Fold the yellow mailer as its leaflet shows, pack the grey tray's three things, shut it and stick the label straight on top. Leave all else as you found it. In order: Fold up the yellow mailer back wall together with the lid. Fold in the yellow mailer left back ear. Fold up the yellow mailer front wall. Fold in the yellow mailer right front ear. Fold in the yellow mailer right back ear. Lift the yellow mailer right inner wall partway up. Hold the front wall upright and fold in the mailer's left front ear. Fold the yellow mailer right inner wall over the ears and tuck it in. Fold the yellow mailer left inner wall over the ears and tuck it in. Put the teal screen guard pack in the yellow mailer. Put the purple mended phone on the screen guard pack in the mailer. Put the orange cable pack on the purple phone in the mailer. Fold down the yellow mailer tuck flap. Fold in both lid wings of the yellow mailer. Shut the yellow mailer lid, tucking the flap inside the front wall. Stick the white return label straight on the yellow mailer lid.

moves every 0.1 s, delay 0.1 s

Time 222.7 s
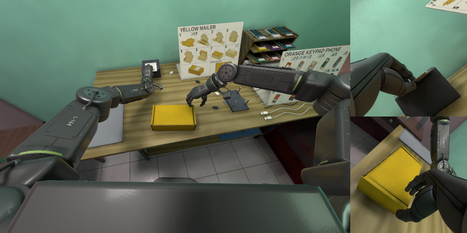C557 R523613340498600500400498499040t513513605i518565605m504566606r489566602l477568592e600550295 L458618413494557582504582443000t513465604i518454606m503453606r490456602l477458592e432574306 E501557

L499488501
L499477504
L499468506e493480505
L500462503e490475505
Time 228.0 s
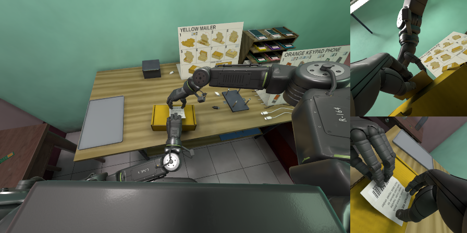C557 R500616338499600500400499499040t513513605i518565605m504566606r489566602l477568592e585550305 L501615322502548588498588452000t513465604i518456605m504456605r490457601l477459592e427621248 E501557

hold
R500503499 L499500499500501500500e499502498
R500508499 L499500499500503500500e497502496
R500511499
R499510499
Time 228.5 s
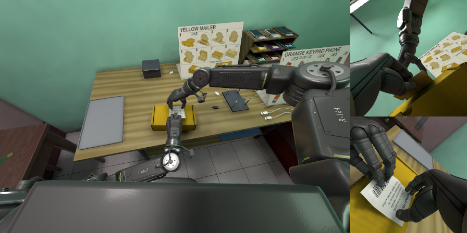C557 R500617338498600500400498499040t513513605i518565605m504566606r489566602l477568592e584551305 L501615322504548588497588452000t513465604i518456605m504456605r490457601l477459592e426622248 E501557

R499507499
hold
hold
Rt500501500 L500499500t501494498i499506498m500503498
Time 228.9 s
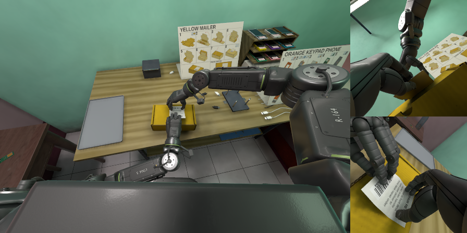C557 R500618338498600500400498499040t513512604i518565605m504565605r489566602l477568592e584552305 L501615322505548588497588452000t513465604i518456605m504456605r490457601l477459592e426621248 E501557

Rm499501500 Lt500498499i500502499m500501499
Lt500501500i500499500m500499500l500499500
Rt500502500 Lt500502500i500499500m500499500r500498500l500498500
Lt500502500i500498500m500498500r500497500l500497500
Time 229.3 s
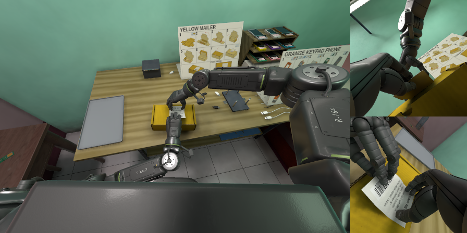C557 R500618338499600500400499499041t512512604i518565605m503565605r489566602l477568592e584552306 L501615322505548588497588452000t513465604i518455606m503455605r490457601l477459592e426621248 E501557

Lt500503500i500497500m500497500r500496500l500497500
Lt500506500i500493500m500494500r500493500l499493500
Lt500513500i500490500m500490500r500490501l500486500
Lt500514500
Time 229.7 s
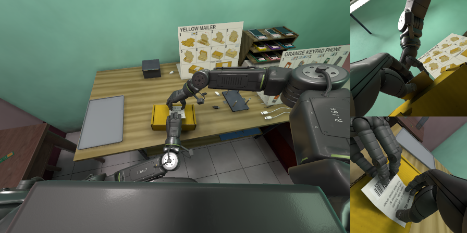C557 R500618338499600500400499499040t512512604i518565605m503566605r489566602l477568592e584552306 L501615322505548588497588452004t512468604i518452605m503452605r490453601l477455592e426621248 E501557

Rt500502500 Lt500512500m500494501r500494501l500491500
Lt500508500l500496500
Rm500501501 Lt500504500
Lt500502500r500499500
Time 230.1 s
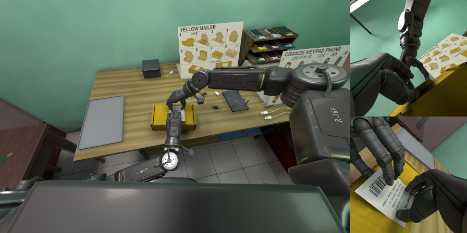C557 R500618338499600500400499499040t513512604i518565605m503566605r489566602l477568592e584552306 L501615322505548588497588452026t513482604i518444605m503444605r490444602l477442592e426621248 E501557

Rt500503501 Lt500501500
L500500497t499500500
Rm501501501 L500499491t500499500e502502488
Rt500503500 L499497483t500499500e502503478
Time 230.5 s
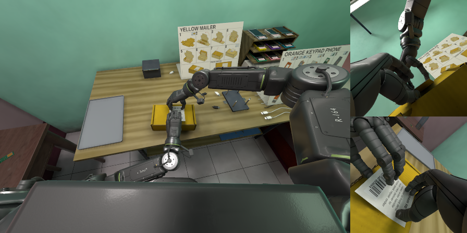C557 R500618338499600500400499499040t513513605i518565605m503566605r489566602l477568592e584551306 L501615322505548588497588452026t513482604i518444605m503443605r490443602l477441592e426622247 E501557

L493496472500501500500t500499500e493501472
Rm500501500 L485495467501503500500t500498501
Rt499502499 L469496474501506499500t500497501
R500502498 L454496484500508499500t500497500
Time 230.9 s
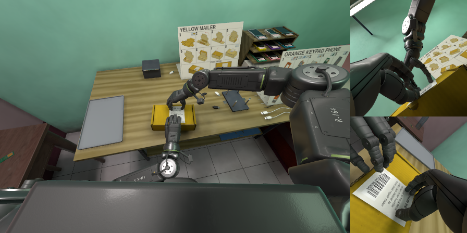C557 R499618338499600500400499499040t513513605i518565605m504566606r489566602l477568592e584552306 L499614315506548588496588453024t513481604i518444605m503443605r490443602l477441592e424622240 E501557

R500496492 L442495496499510500500
R500491485 L437494504497511501500
R500491478t500501500 L436493511495511502500
R501497474t500499500m500499500e507489496 L436492517493511502500e429429512
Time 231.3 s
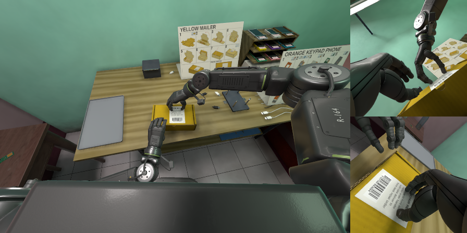C557 R500618336498600500400498499039t512515604i518565605m504567605r489566602l477568592e585551305 L483613311515549586491587452022t513478604i518444605m503443605r490443602l477441592e403611237 E501557

R501505479 L436492521491511503500
R501508487t500498500 L436492524490511503500
R500502489 L435493524490511504500
R501493484 L439493523491510504500
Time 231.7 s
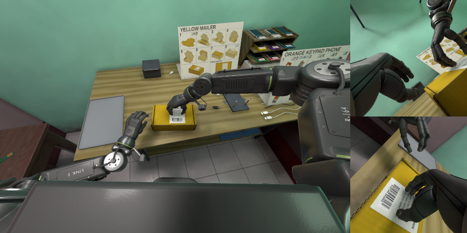C557 R500618330498600500400498499039t512514604i518565605m504566605r489566602l477568592e587548304 L462611317526557578482582446021t513478604i518444605m503443605r490443602l477441592e380586240 E501557

R501492477 L456495516493506503500
R501497474 L476496508
R501505480
R501510489 L499499500500500500500
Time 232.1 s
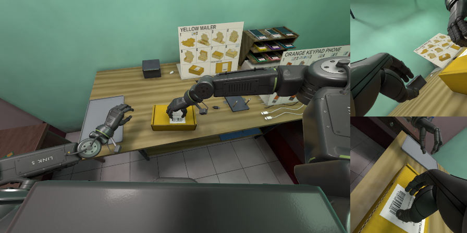C557 R500616323498600500400498499040t512513604i518565605m504566605r489566602l477568592e589546303 L446609323530564570475577441021t513478604i518444605m503443605r490443602l477441592e372564240 E501557

R501508496
hold
hold
hold
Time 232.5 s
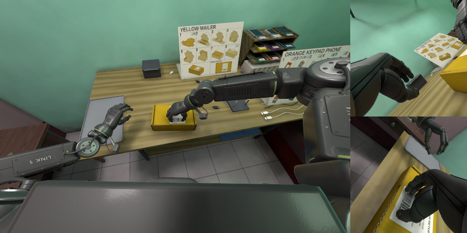C557 R500619321498600500400498499040t512513604i518565605m504566605r489566602l477568592e589547303 L446609323531564570475576441021t513478604i518444605m503443605r490443602l477441592e372564240 E501557

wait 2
R502501499 L502500499
Rm499500500
L502500499
hold
